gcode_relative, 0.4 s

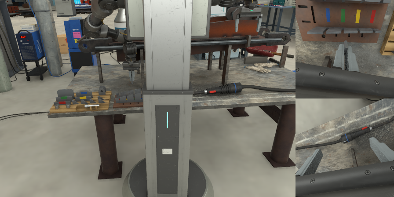R 356 -462 463, 0 0 -100, 0 100 0, 110. L 420 240 141, 0 0 -100, 7 100 0, 5. Base. Camera -1046 3 678, 90 8 -42, 8 -100 -4

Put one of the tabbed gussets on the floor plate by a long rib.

T2 G91 G1 X5.5 Y-23.8 Z-43.7 A-0.2 B-0.2 C8.8 S0.0
